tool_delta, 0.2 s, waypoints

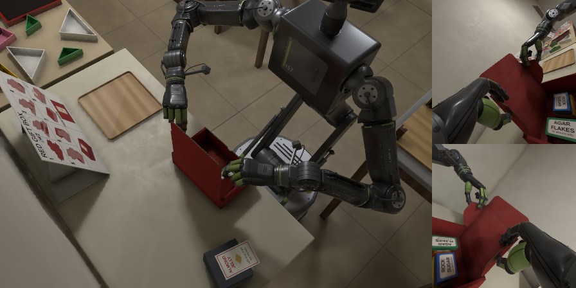R -63 978 655, 2 82 -58, 8 -58 -81, 25, tips 16 27 124, 24 67 126, 6 68 126, -10 40 66, -22 39 60. L 102 975 483, -58 81 6, 80 58 -14, 25, tips 15 -27 124, 23 -68 125, 6 -67 125, -10 -40 66, -21 -39 60. Base. Camera 1171, 4 85 52, 100 -5 0

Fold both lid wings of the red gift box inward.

R504505504494502515485t502504499i500500500m500499499r500500500l501500499 L505495504507502485497t502498500i500500500m501500499r500500500l500500499 B500500500
